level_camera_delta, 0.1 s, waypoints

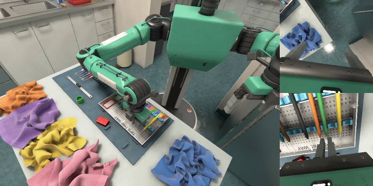R 8 548 326, 0 100 0, 73 0 -69, 8. L 363 347 269, 1 100 0, 100 -1 3, 110. Base. Camera 598, 4 73 68, 100 -5 0

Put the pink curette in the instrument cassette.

R469487533500499500501 L500500500 B500499500
